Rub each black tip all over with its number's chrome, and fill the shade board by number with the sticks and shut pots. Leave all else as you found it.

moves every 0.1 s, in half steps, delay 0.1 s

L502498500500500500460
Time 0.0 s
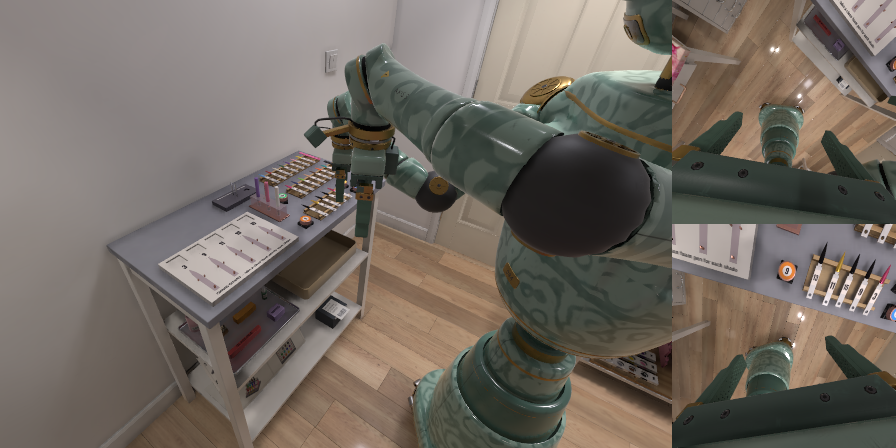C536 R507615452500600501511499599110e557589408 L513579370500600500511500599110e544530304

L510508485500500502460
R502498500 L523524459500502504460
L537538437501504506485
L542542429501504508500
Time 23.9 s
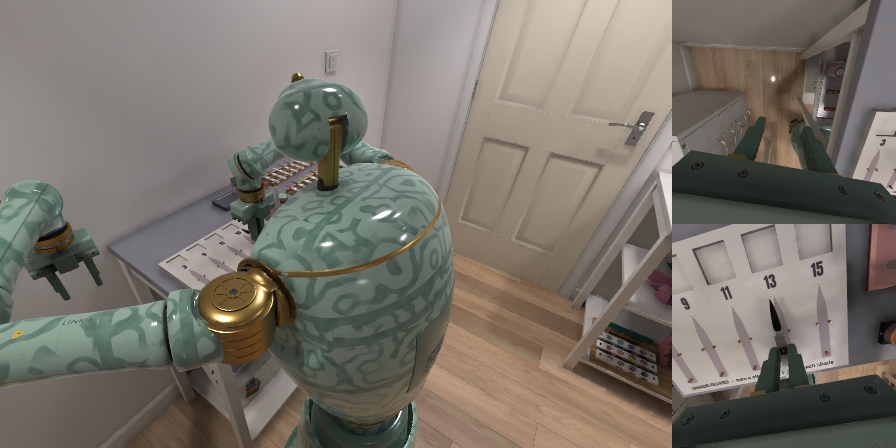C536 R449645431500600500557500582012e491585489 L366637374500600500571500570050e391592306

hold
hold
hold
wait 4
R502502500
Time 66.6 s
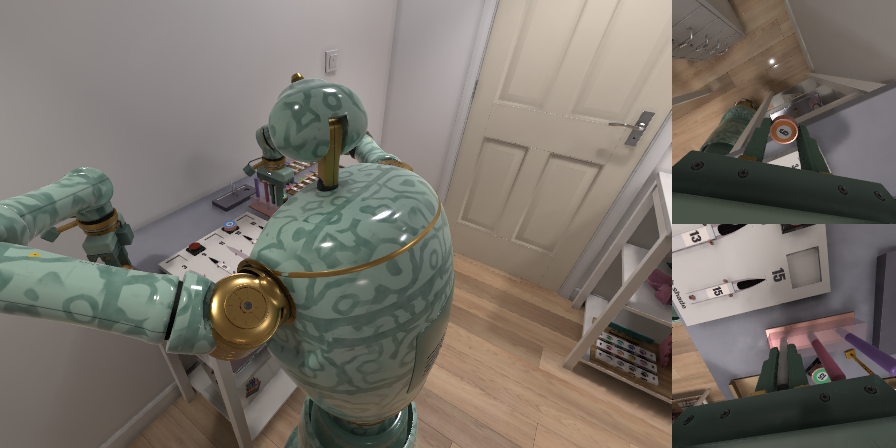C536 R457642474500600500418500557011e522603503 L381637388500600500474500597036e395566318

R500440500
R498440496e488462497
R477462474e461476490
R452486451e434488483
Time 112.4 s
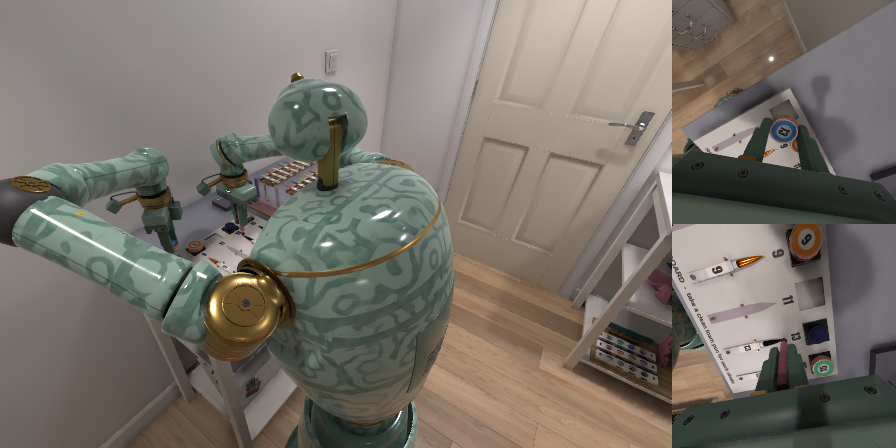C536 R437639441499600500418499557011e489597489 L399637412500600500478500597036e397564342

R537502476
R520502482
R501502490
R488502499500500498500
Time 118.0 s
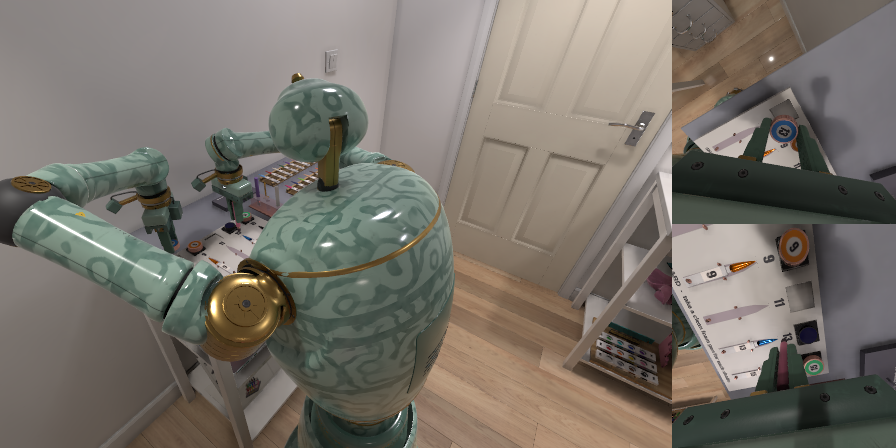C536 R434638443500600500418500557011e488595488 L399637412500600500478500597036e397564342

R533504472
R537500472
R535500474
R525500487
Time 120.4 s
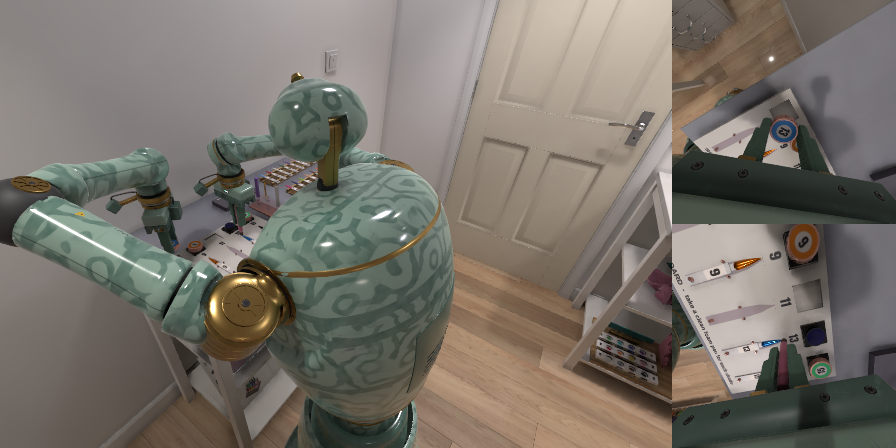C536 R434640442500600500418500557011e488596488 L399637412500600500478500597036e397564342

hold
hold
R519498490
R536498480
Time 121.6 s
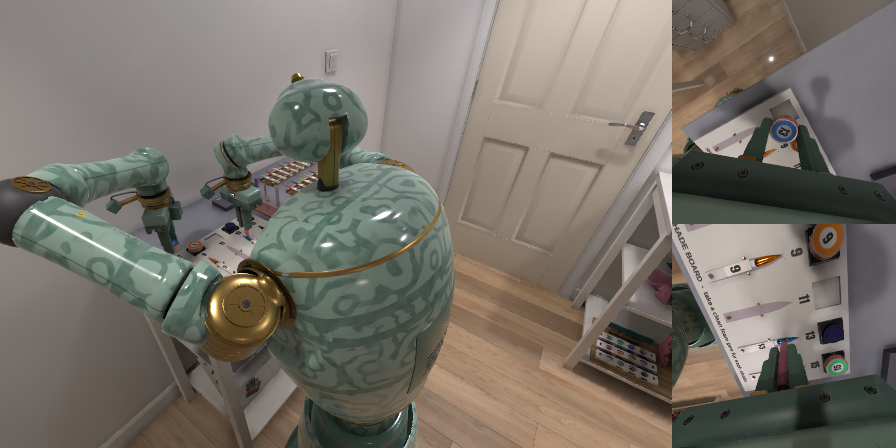C536 R439639438500600500418501557011e489595489 L399637412500600500478500597036e397564342

R471504526
R493502511
R515500492
R530498476
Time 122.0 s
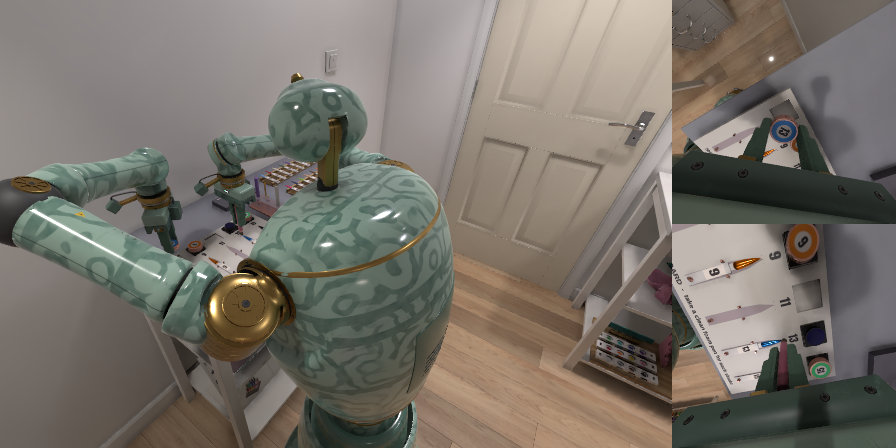C536 R435640442500600500418500557011e488597489 L399637412500600500478500597036e397564342

R537498470
R537500474
R525500487
R508500501
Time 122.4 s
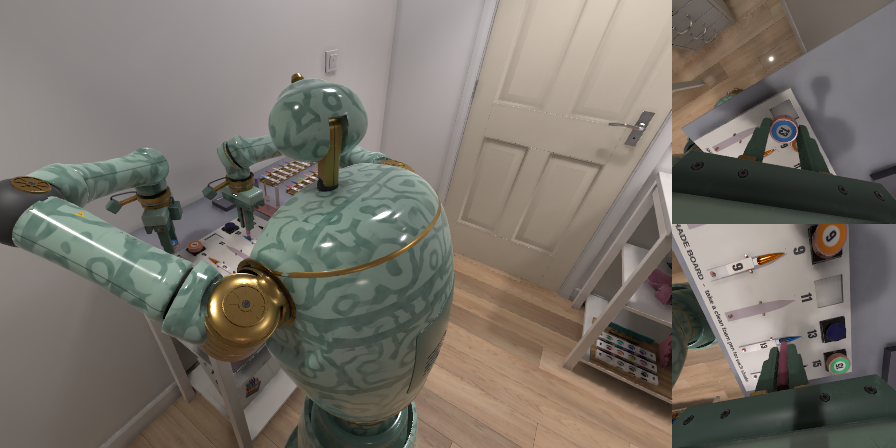C536 R442639436499600501418499557011e490595489 L399637412500600500478500597036e397564342

R495502509
R481502514e498514498
R467504524
R457504529
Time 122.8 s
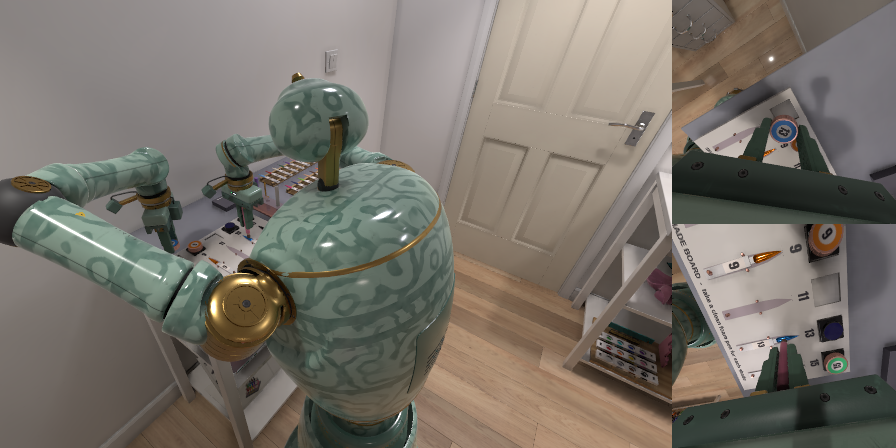C536 R440639439500600500418501557011e490595490 L399637412500600500478500597036e397564342

R468504518
R485502506
hold
hold
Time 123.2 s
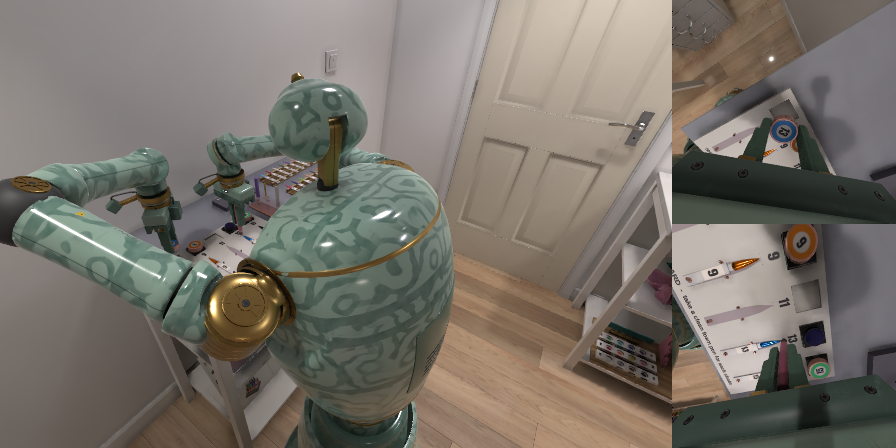C536 R434640442500600500418500557011e488597488 L399637412500600500478500597036e397564342

hold
R502482498
R502462500
R505448511
R511446527
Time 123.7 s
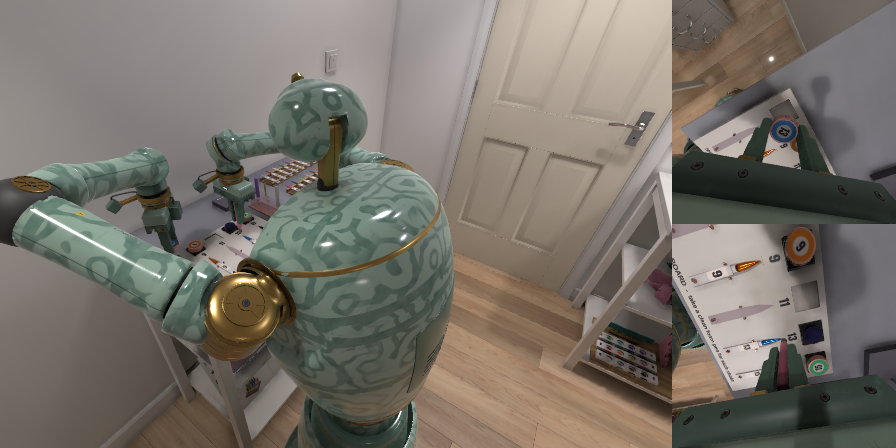C536 R434636442500600500418500557011e488594488 L399637412500600500478500597036e397564342

R520464554
R529486579e554506536
R533498591
R533500591
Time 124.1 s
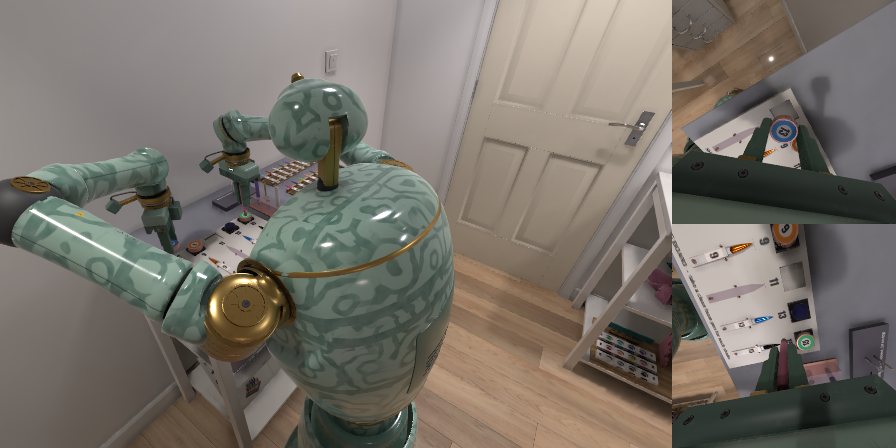C536 R438629453500600500418500557011e496590493 L399637412500600500478500597036e397564342

R533500591
R532502587
R529506573
R521510556
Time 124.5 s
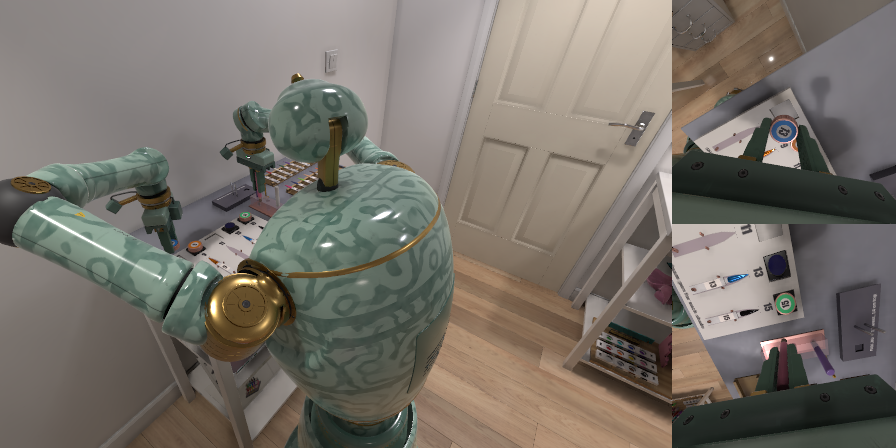C536 R445629473500600500418500557011e510592500 L399637412500600500478500597036e397564342

R512508531
hold
hold
hold
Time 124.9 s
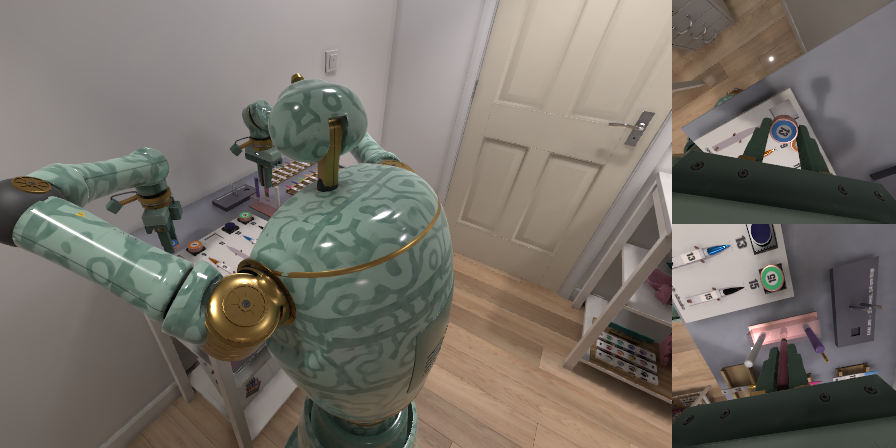C536 R448631481500600500418500557011e515594501 L399637412500600500478500597036e397564342

hold
hold
R500510498
R500524498
R500532500e502532500
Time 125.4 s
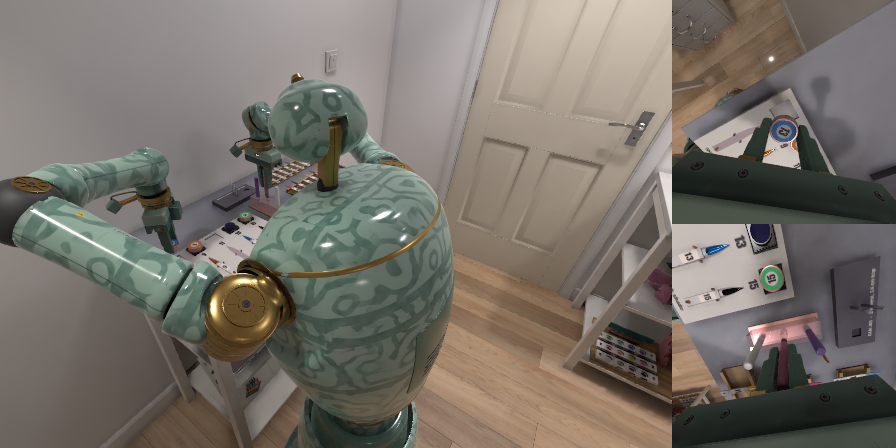C536 R448632481500600500418500557011e515595501 L399637412500600500478500597036e397564342

R502534500
R502540498
R500540498
R500526500
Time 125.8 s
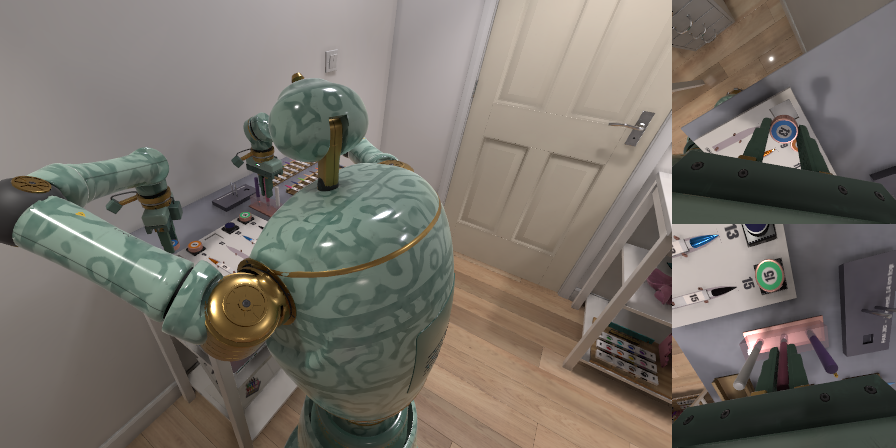C536 R448641480500600500418500557011e515601501 L399637412500600500478500597036e397564342

hold
hold
hold
R502498500500500500515
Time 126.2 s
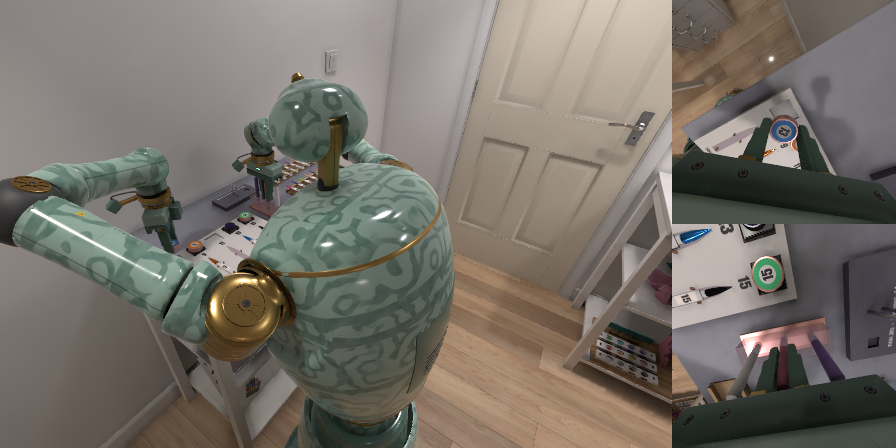C536 R448643480500600500418500557011e515603501 L399637412500600500478500597036e397564342

hold
hold
hold
R500494500 L504498504
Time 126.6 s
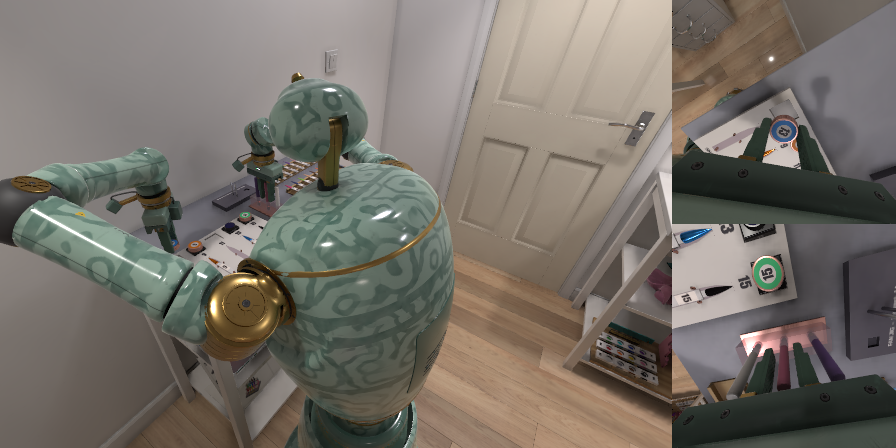C536 R448643481500600500418500557026e515603501 L399637412500600500478500597036e397564342

R500462500 L521500528
R502426498 L540502554
R502402500 L553504572
R504402504 L557502580
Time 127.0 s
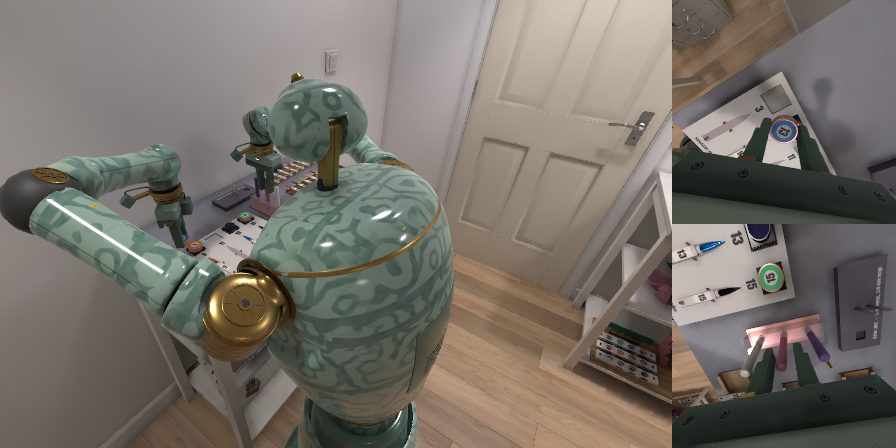C536 R448632481500600500418500557026e515598501 L405637420500600499478501597036e399563348

R524440519 L558504584
R547488539500500500524 L558504584
R562514553 L560504584
R565522555 L559508580
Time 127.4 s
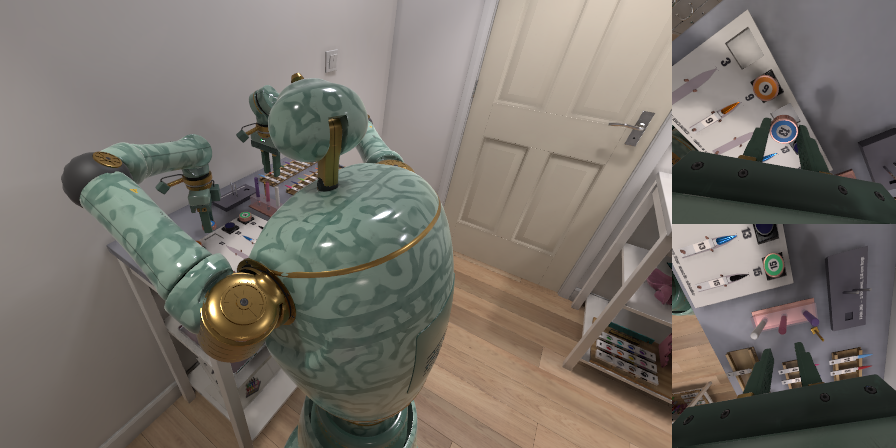C536 R454623486500600500418500557046e520589502 L417638438500600499478501597036e407565366

R547538539e553538508 L543522556
R527552523 L524534533
R511558509500500500500 L508526515
R504550502
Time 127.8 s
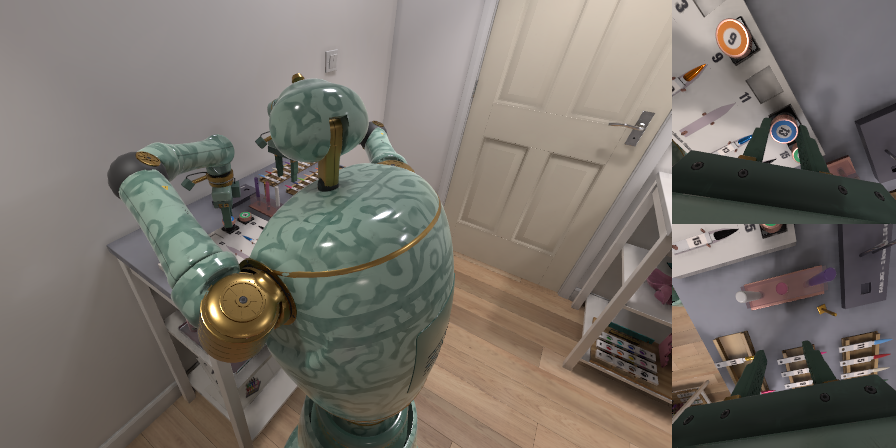C536 R463632494500600500418500557050e531596504 L425644449500600499478501597036e415571379

R502530500
hold
hold
hold
R502498498
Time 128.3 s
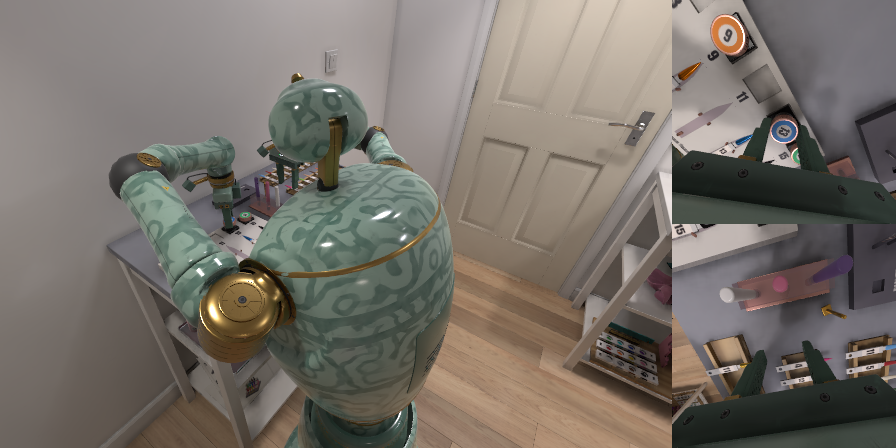C536 R463637494500600500418500557050e533600504 L425644449500600500478500597036e415571380

hold
L500498498
hold
L502498498
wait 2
L500506500
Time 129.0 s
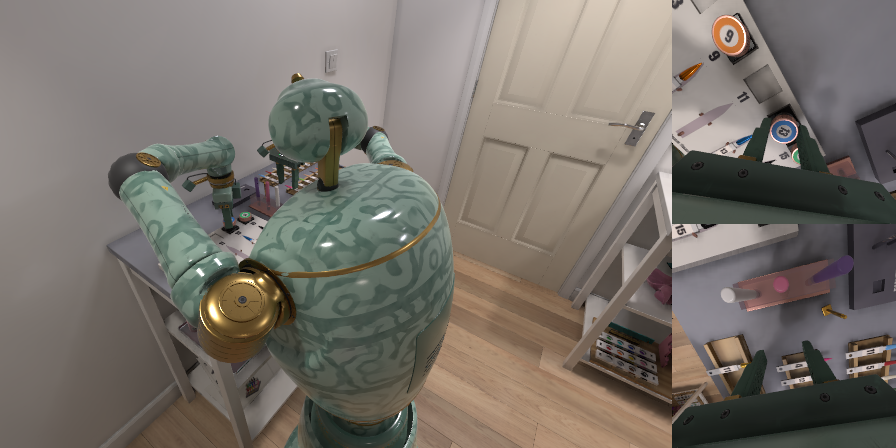C536 R464637494500600500418500557050e533600504 L425644449500600500478500597036e415571379

L498514500
L500518498
L500516498e502502504
hold
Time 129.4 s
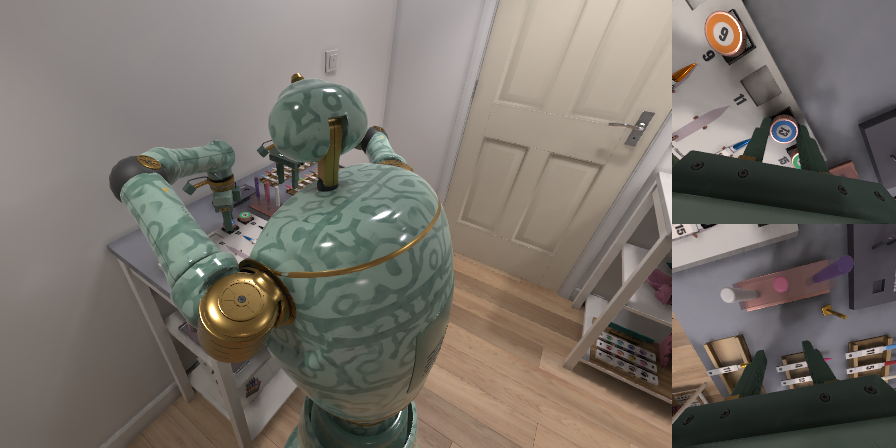C536 R463637494500600500418500557050e533600504 L425647449500600500478500597036e414573380

hold
hold
L500502500500544500500
L502502500500590500500
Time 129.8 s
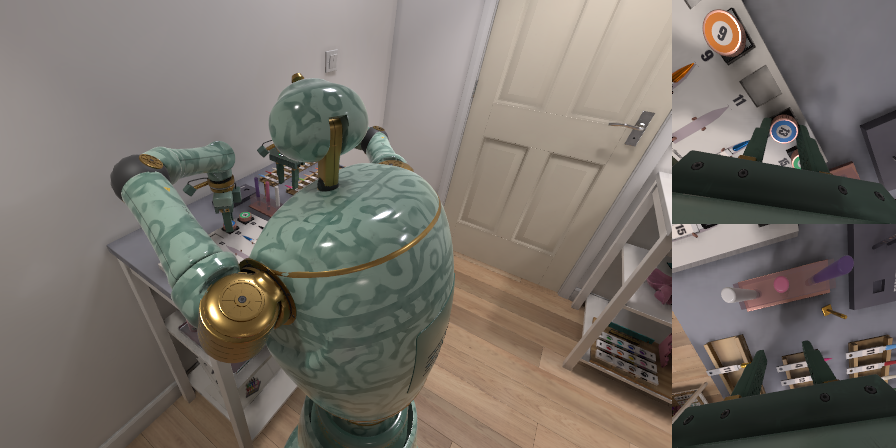C536 R464637494500600500418500557050e533600504 L425647449500600500482500598036e415572380

L502502500500606500500
L500502498500608498500
L500502498500608498500
L502502498500608500500
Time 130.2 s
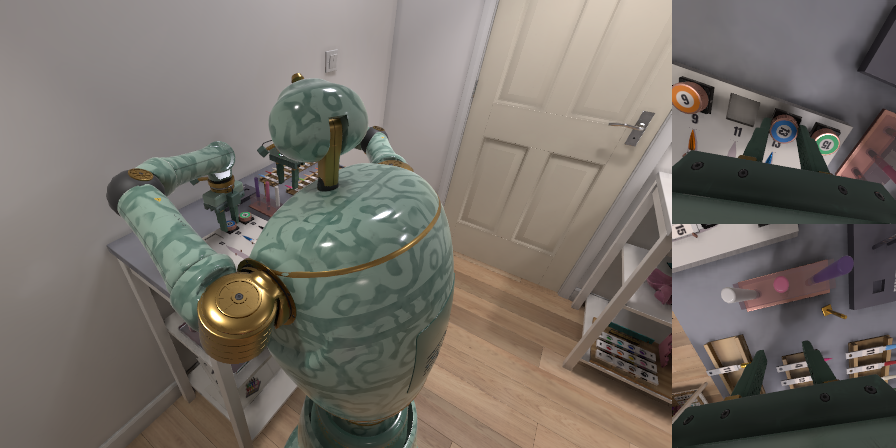C536 R464637494500600500418500557050e533600504 L425647449500600500556500583036e411579379

L502502500500608500500
L502502500500610498500
L502502498500608498500
L502500498500608500500
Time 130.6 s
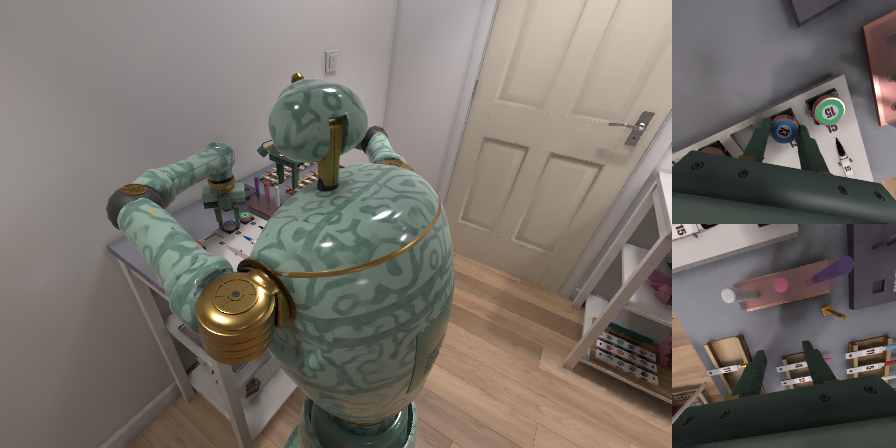C536 R463637494500600500418500557050e533600504 L425647449500600500598500517036e409587378

L502500498500608500500
L502500498500610498500
L502500500500608500500
L502500500500606500500
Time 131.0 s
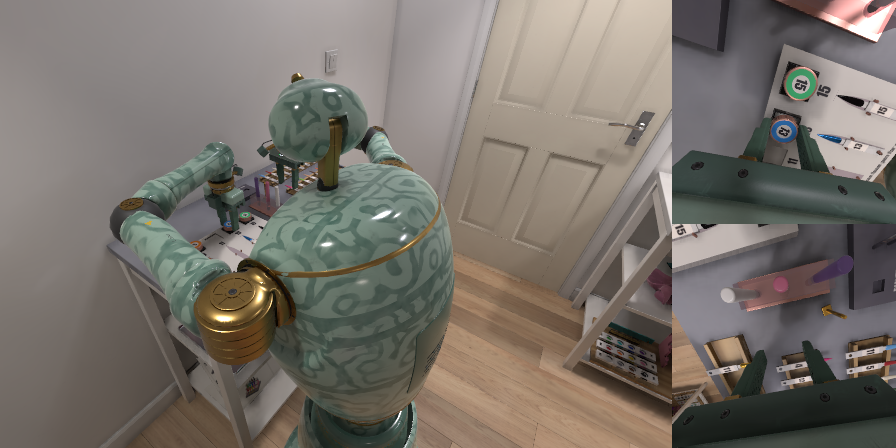C536 R463637494500600500418500557050e533600504 L425647449500600500581500441036e408594378

L502500498500606500500
L502500498500606500500
L502500498500608500500
L502500500500608500500
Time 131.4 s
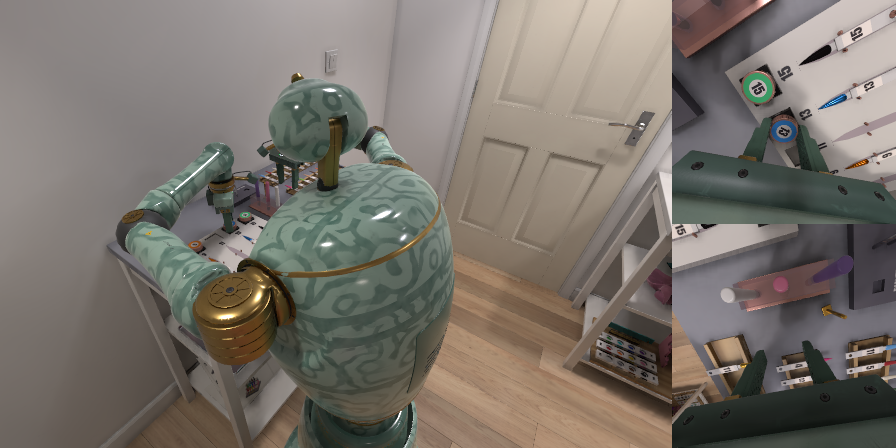C536 R463637494500600500418500557050e533600504 L425648449500600500515500401036e408600378

L502500500500608500500
L502500498500606500500
L502500498500606500500
L502500498500604500500
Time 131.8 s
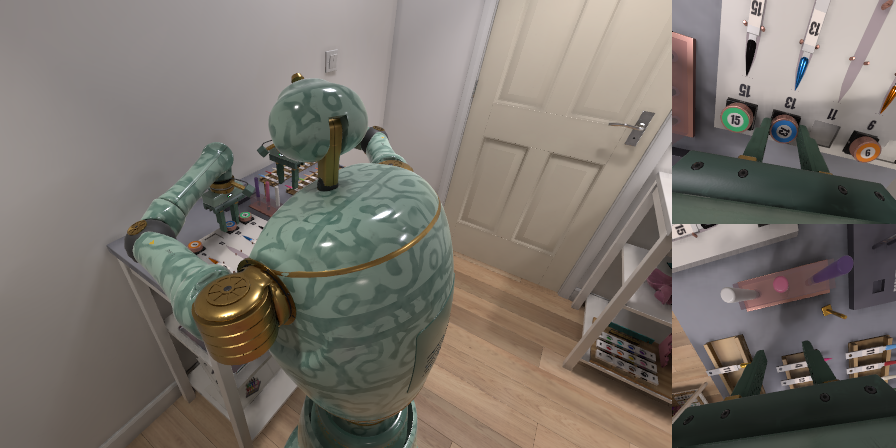C536 R463637494500600500418500557050e533600504 L425648449500600500439500421036e410607379

L502498500500608500500
L502498500500608500500
L502500498500606500500
L502500498500600500500e508514503
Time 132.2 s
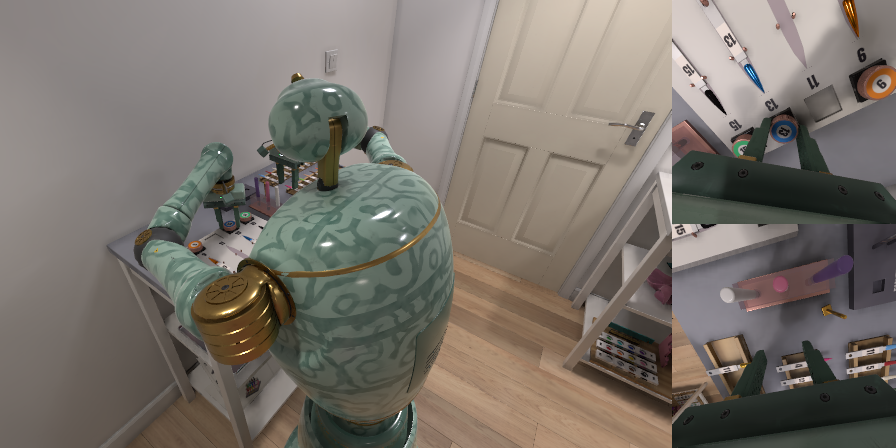C536 R463637494500600500418500557050e533600504 L425648449500600500401500488036e412612380

L502498498500564500500
L502498498500528498500
L502500498500510498500
hold
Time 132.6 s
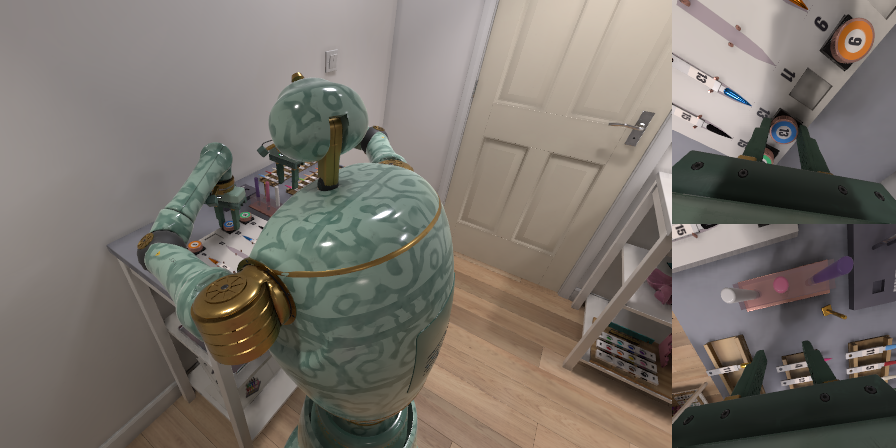C536 R463637494500600500418500557050e533600504 L425648449500600500403500525037e413614380

hold
L502500500500502500511
hold
hold
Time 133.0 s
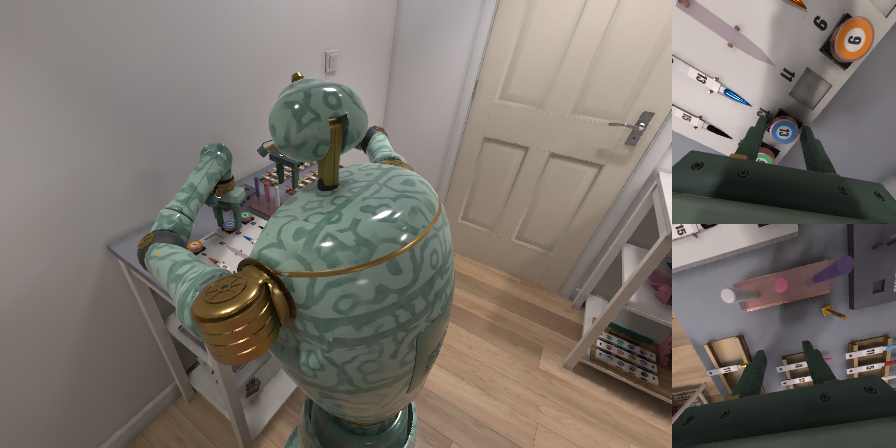C536 R463637494500600500418500557050e533600504 L425648449500600500403500526047e413614380

hold
L502494498
L502476498
L502456504e493456507
L519454528500498500500e513444529
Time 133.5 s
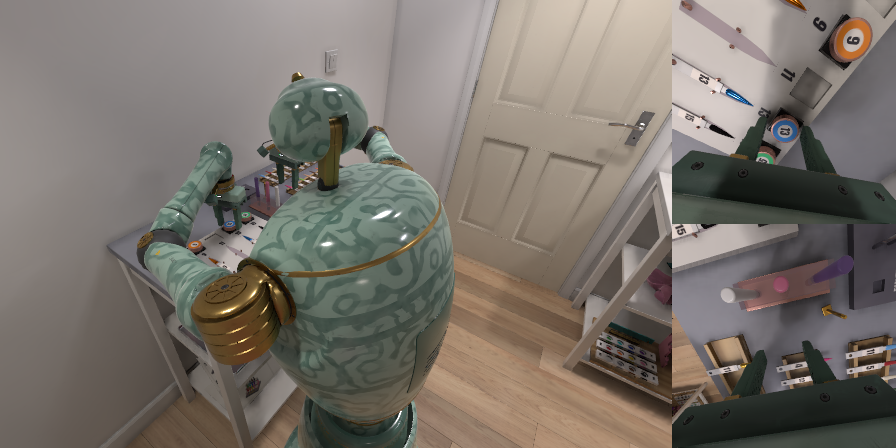C536 R463637494500600500418500557050e533600504 L425646449500600500404500527047e412613380

L538462552500496500503e542448550
L543474556e552456550
L536484548500498500500e549466541
L519494528
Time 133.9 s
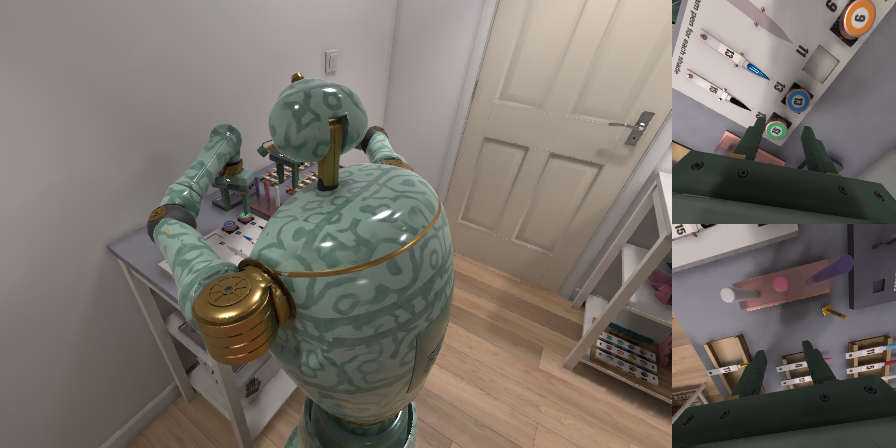C536 R464637494500600500418500557050e533600504 L431638457500600500403500525050e419602388

hold
L500498500
hold
hold
